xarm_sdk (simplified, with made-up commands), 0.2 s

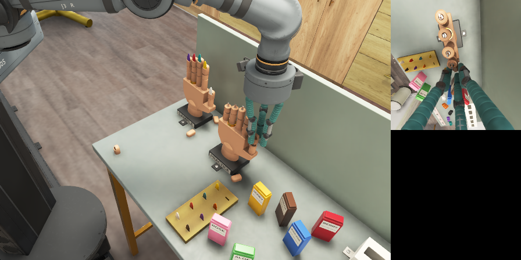R 746 -13 157, 6 -5 -100, 21 98 -4, 19. Base. Camera 625 -529 682, -5 70 -71, 99 11 4
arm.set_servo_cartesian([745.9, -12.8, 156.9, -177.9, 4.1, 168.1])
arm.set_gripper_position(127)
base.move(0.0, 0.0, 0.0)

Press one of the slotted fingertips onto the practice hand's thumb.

arm.set_servo_cartesian([745.9, -12.7, 151.7, -177.8, 3.9, 168.1])
arm.set_gripper_position(56)
